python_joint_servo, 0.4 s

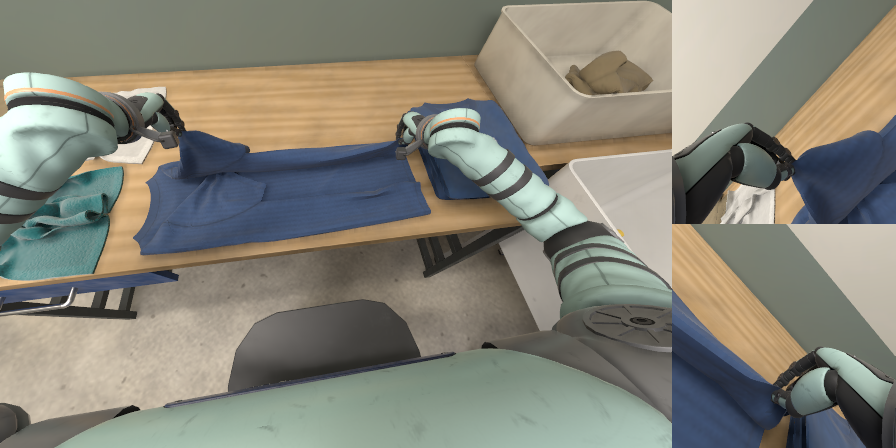R joints 35 52 -24 116 47 -84 73, 562 -253 862, 25 0 -97, 97 -1 25, 0, tips 13 38 102, 18 48 105, 1 45 104. L joints 48 62 -26 125 66 -99 85, 543 237 958, 25 0 -97, -97 0 -25, 0, tips 13 -42 102, 19 -49 106, 4 -41 102. Torso joints 194. Base. Head -9 54. Camera 155 -11 1291, 41 -9 -91, -15 -99 3
right.servo_j([0.608, 0.909, -0.418, 2.024, 0.816, -1.461, 1.266])
right.gripper.move(0.000)
right.move_thumb(0.013, 0.038, 0.102)
right.move_index(0.018, 0.048, 0.105)
right.move_middle(0.001, 0.045, 0.104)
left.servo_j([0.835, 1.083, -0.448, 2.175, 1.158, -1.720, 1.491])
left.gripper.move(0.000)
left.move_thumb(0.013, -0.042, 0.102)
left.move_index(0.019, -0.049, 0.106)
left.move_middle(0.004, -0.041, 0.102)
torso.move(0.194)
base.move(0.000, 0.000, 0.000)
head.move(-0.150, 0.951)

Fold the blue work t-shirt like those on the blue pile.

right.servo_j([0.611, 0.907, -0.419, 2.022, 0.817, -1.464, 1.267])
right.move_thumb(0.018, 0.070, 0.081)
right.move_index(0.016, 0.022, 0.091)
right.move_middle(0.004, 0.035, 0.099)
left.move_thumb(0.019, -0.072, 0.081)
left.move_index(0.016, -0.022, 0.091)
left.move_middle(0.004, -0.035, 0.099)
